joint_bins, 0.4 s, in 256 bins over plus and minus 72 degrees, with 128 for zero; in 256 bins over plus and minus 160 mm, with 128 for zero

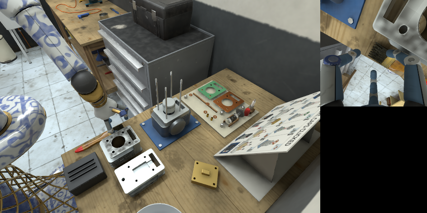R joints -7 42 -37 121 70 29 97, 463 -162 40, 20 -2 -98, -98 3 -20, 68, tips 0 -43 147, 35 22 147, -36 21 147. Torso joints 577. Base. Camera 384 -653 622, 35 58 -73, 83 -56 -4

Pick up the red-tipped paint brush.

131 129 128 126 127 130 127 126 128 128 128 129 128 128 128 128 128 128 128 128 128
